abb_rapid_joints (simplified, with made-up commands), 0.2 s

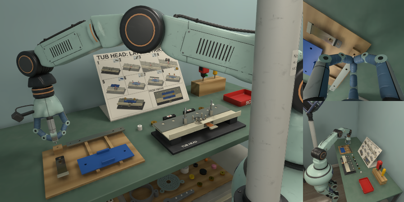R joints -47 63 43 1 75 46, 436 505 54, -12 1 -99, 99 0 -12, 3, tips 0 -10 132, 9 5 133, -7 4 132. Torso joints 305. Base. Camera -227 493 422, 82 -43 -39, -48 -88 -4
MoveAbsJ [-46.6,62.9,43.2,1.3,74.6,46.3], v10, fine, tool0;
g_MoveTo 3.0;
Set_thumb [0.0,-10.1,132.3];
Set_index [8.5,4.7,132.6];
Set_middle [-7.4,4.5,132.2];
Set_torso [305.2];
Set_base [0.0,0.0,0.0];

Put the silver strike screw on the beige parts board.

MoveAbsJ [-46.5,63.2,44.1,1.0,73.1,46.3], v60, fine, tool0;
g_MoveTo 0.0;
Set_thumb [0.0,-2.2,126.4];
Set_index [-1.6,-2.2,123.6];
Set_middle [1.4,-0.7,125.2];
